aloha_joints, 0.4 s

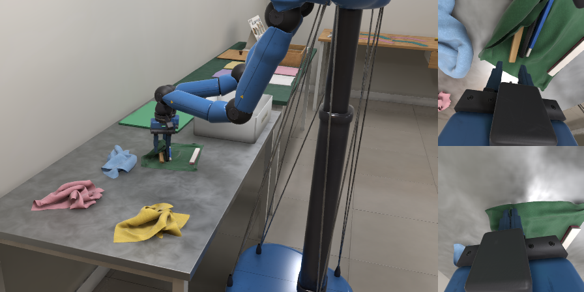R joints -16 29 51 -1 -77 89, 588 -75 817, 6 0 -100, -95 -30 -6, 6. L joints -13 15 81 -1 -93 -50, 533 117 867, 6 0 -100, -89 -46 -5, 36. Torso joints 767. Base. Camera -140 1739 1612, 24 -89 -38, -96 -27 4
[-0.222, 0.269, 1.415, -0.015, -1.631, -0.872, 0.39, -0.279, 0.507, 0.891, -0.021, -1.342, 1.545, 0.06, 0.767, 0.000, 0.000, 0.000]

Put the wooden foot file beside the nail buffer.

[-0.219, 0.273, 1.394, -0.013, -1.622, -0.875, 0.36, -0.276, 0.512, 0.890, -0.021, -1.346, 1.541, 0.00, 0.767, 0.000, 0.000, 0.000]
